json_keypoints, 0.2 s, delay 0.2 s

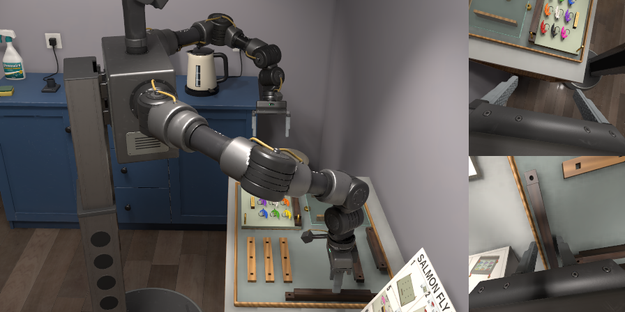R 471 -560 886, 0 0 -100, 28 96 0, 38. L 527 148 973, -12 -43 -90, -96 27 0, 110. Base. Camera -81 -1517 1850, 24 84 -48, 96 -26 1
{"right": {"points": [470.2, -559.6, 1005.7, 462.6, -587.5, 885.7, 478.7, -531.7, 885.7]}, "left": {"points": [541.3, 199.5, 1080.3, 464.6, 165.6, 972.7, 589.9, 131.0, 972.8]}, "base": [0.0, 0.0, 0.000]}

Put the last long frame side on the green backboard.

{"right": {"points": [471.9, -559.9, 978.1, 464.5, -587.9, 858.1, 480.1, -531.9, 858.1]}, "left": {"points": [541.7, 199.5, 1080.1, 464.9, 165.5, 972.5, 590.2, 130.9, 972.5]}}
